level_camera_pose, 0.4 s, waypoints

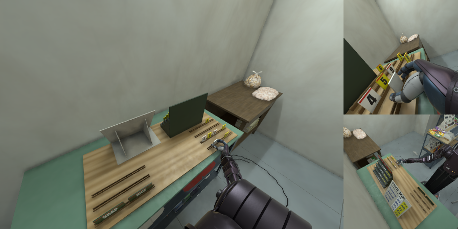R 300 642 490, -51 30 81, 84 -1 54, 47, tips 12 10 105, 20 69 106, 5 69 105, -9 35 51, -18 33 46. Base. Camera 684, 0 62 78, 100 0 0
R575661372449530581584499554047t500500500i500500500m500500500r500500500l500500500 B500500500

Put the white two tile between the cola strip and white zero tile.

R577653369446533577582499558047t501500500r500500504l500499503
